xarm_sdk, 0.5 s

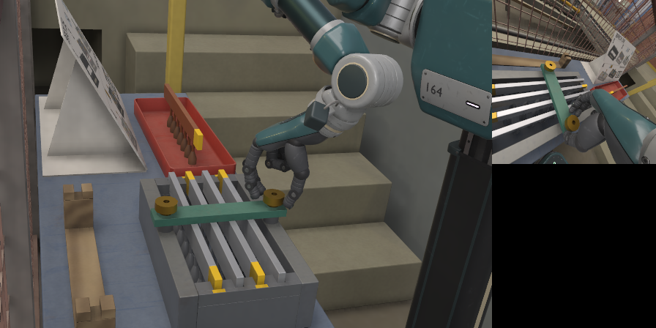R 424 -30 122, 0 1 -100, 37 -93 -1, 36, tips 15 22 124, 24 72 125, 6 73 125, -10 40 66, -21 39 59. Base. Camera 968 573 549, -57 -70 -43, -80 59 10
arm.set_servo_cartesian([423.8, -29.8, 121.8, -179.5, -0.5, 21.5])
arm.set_gripper_position(316)
arm.move_thumb(14.8, 21.6, 124.0)
arm.move_index(24.0, 72.1, 125.3)
arm.move_middle(6.2, 72.6, 125.1)
arm.move_ring(-9.8, 40.2, 66.1)
arm.move_little(-21.1, 39.5, 59.3)
base.move(0.0, 0.0, 0.0)

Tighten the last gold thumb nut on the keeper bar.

arm.set_servo_cartesian([420.9, -29.3, 121.8, -180.1, -0.2, 89.6])
arm.set_gripper_position(321)
arm.move_thumb(14.6, 21.4, 124.0)
arm.move_index(23.7, 72.7, 125.0)
arm.move_middle(5.6, 73.4, 124.9)
arm.move_ring(-9.8, 40.1, 66.0)
arm.move_little(-21.2, 38.6, 60.0)
base.move(0.1, -0.1, 0.0)
